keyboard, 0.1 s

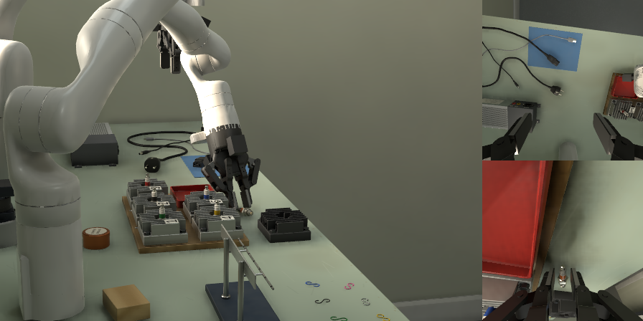R 1 482 1579, 24 88 -40, 86 0 51, 24. L -163 251 1877, 0 100 0, 35 0 -94, 85. Camera 511, 0 25 97, 100 -1 0

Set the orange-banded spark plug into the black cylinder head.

R> x24
